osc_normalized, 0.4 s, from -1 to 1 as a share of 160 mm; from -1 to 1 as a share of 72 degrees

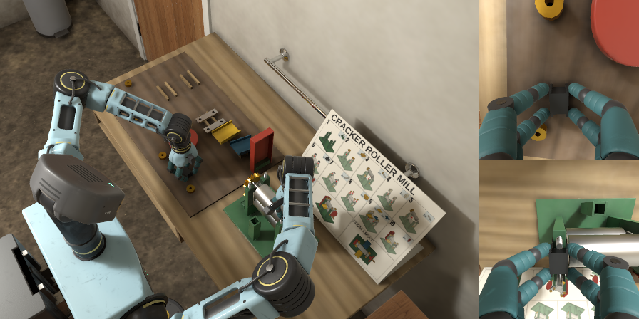R 524 -93 996, 0 0 -100, -2 100 0, 17, tips 19 -17 131, 19 16 130, -19 16 130, -19 -17 130. L 410 282 849, 0 0 -100, 98 18 0, 23, tips 19 19 131, 19 -20 131, -19 -20 131, -19 20 131. Base. Camera 75 -507 2119, 32 47 -82, 82 -58 -1

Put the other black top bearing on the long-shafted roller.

[-0.008, 0.000, -0.003, 0.000, 0.000, 0.000, 0.97, 0.000, 0.004, -0.006, 0.000, 0.000, 0.000, 0.000, -0.007, -0.007, 0.000, 0.012, -0.012, 0.000, 0.000, 0.000, 0.000, 0.000, 0.000, 0.96, 0.000, -0.131, -0.070, 0.000, 0.199, -0.106, 0.000, 0.203, -0.107, 0.000, -0.196, -0.101, 0.000, 0.000, 0.000]
